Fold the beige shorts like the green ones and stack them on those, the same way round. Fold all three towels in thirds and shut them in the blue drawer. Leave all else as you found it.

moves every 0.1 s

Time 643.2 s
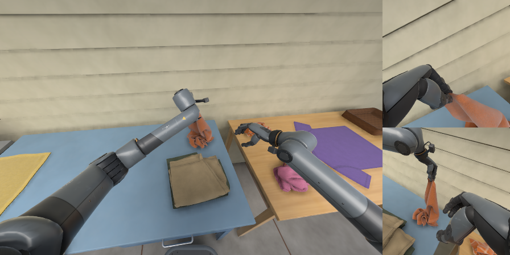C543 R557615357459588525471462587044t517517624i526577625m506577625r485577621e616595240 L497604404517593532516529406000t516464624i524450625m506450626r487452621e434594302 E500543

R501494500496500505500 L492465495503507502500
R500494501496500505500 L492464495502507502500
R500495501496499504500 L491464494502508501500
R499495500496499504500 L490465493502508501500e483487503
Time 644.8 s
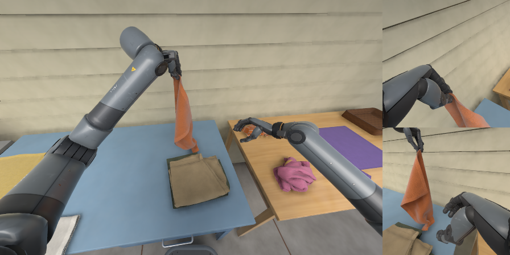C543 R553608356439579505474474593044t517517624i526577625m506577625r485577621e617592247 L482556394525591532480537409000t515464624i524450625m506450625r487452621e415577305 E500543

L500500500
hold
hold
hold
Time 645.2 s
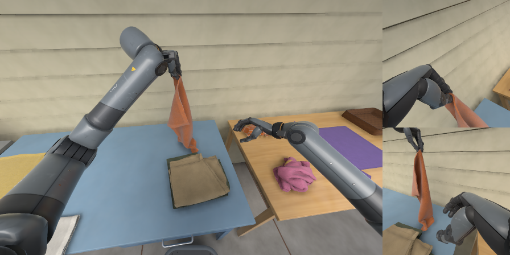C543 R553608356439579505474474593044t517517624i526577625m506577625r485577621e617592247 L482556394525591532480537409000t515464624i524450625m506450625r487452621e415577305 E500543

hold
R500498500 L500498500
R500494500e500493500 L500494500e498492500
R500488499e500487500 L500488499e498486500
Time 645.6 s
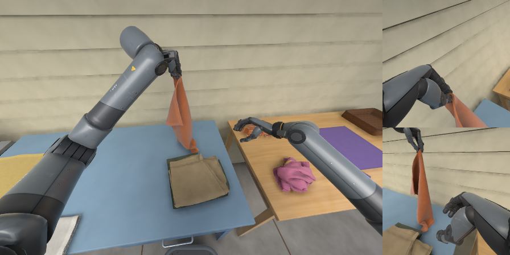C543 R553608356439579505474474593044t517517624i526577625m506577625r485577621e617593247 L482556394525591532480537409000t515464624i524450625m506450625r487452621e415578305 E500543

R500482499e500482500 L500482499e499482500
R500477499e500480501 L500477499e501479501
R500473500e501477502 L500472499e501476502
R500477500e501479501 L500477500e501478501
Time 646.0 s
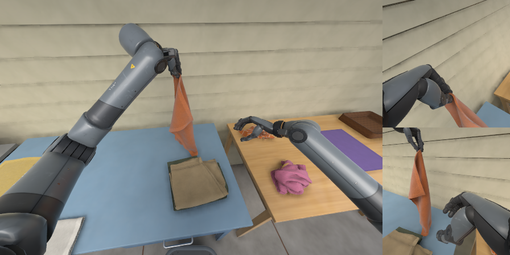C543 R553606356439579505474474593044t517517624i526577625m506577625r485577621e618593247 L482554394525591532480538409000t515464624i524450625m506450625r487452621e415577305 E500543

R500481500e500481500 L500481500e500481500
R500481500e500481500 L500481500e500481500
R500481500e500481500 L499480500e500481500
R500482499e500481500 L499481499e500481500
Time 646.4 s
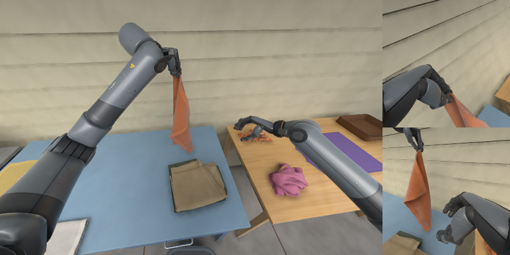C543 R553606356439579505474474593044t517517624i526577625m506577625r485577621e618593247 L481554394525591532480537409000t515464624i524450625m506450625r487452621e415577305 E500543

R500481499e500481500 L500481499e500481500
R500480500e500481501 L500481500e500481500
R500481500e499481501 L500481500e500481500
R500480500e500480500 L500479500e500480500
